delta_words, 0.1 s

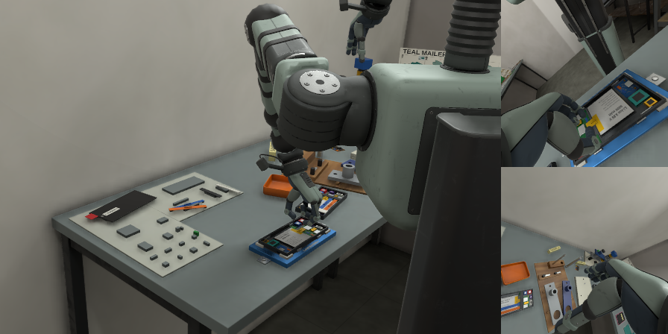R 266 216 1263, 0 100 0, -9 0 100, 81, tips 13 -10 103, 18 89 104, 3 90 105, -11 90 102. L 143 579 1076, -17 98 -7, -82 -10 57, 10, tips 14 -23 90, 15 -55 92, 5 -36 62, -9 -34 55. Base. Camera 618, 2 38 92, 100 -5 0

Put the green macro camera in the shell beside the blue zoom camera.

R right 0 L left 42 up 7 near 4 tipnear 4 ccw 2 tipleft 1t500500500i500501500m500500499r500500499 B500500500
